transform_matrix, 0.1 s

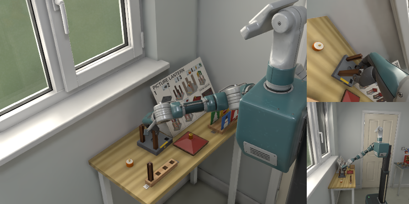R 617 -96 130, 0 -33 -94, 100 -4 1, 6, tips 15 32 124, 15 62 125, 7 45 62, -10 42 56, -22 42 51. Base. Camera -240 871 1192, 54 -62 -57, -77 -64 -5
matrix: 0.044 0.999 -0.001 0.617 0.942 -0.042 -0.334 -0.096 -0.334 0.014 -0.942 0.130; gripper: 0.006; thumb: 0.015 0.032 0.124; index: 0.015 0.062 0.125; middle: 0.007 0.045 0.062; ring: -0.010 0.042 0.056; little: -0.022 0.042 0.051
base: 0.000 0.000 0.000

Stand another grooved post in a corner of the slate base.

matrix: 0.043 0.999 -0.001 0.617 0.941 -0.041 -0.335 -0.096 -0.335 0.013 -0.942 0.130; gripper: 0.009; thumb: 0.015 0.030 0.124; index: 0.015 0.064 0.125; middle: 0.007 0.045 0.063; ring: -0.011 0.042 0.056
